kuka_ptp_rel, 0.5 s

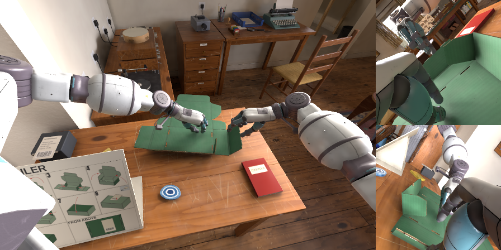R joints 80 22 -65 67 122 -76 -86, 703 71 863, -19 41 -89, -37 81 45, 34, tips 20 19 153, 22 91 155, 9 54 92. L joints 93 65 -102 101 -41 16 94, 671 237 808, 29 -22 -93, -33 89 -31, 0, tips 20 -44 153, 24 -71 155, 8 -55 93. Torso joints 480. Base. Head 29 48. Camera 181 35 1440, 58 32 -75, 48 -88 0

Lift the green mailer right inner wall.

R: PTP_REL {A1 1.37, A2 -1.35, A3 -1.24, A4 6.58, A5 -1.22, A6 4.85, A7 7.03}
R: GRIP(20.1)
R: SET_thumb({thumb_x 0.1, thumb_y 1.7, thumb_z 0.0})
L: PTP_REL {A1 0.01, A2 -0.11, A3 -0.16, A4 -0.01, A5 -0.09, A6 -0.12, A7 0.10}
L: GRIP(11.9)
L: SET_thumb({thumb_x 0.4, thumb_y -1.3, thumb_z 0.6})
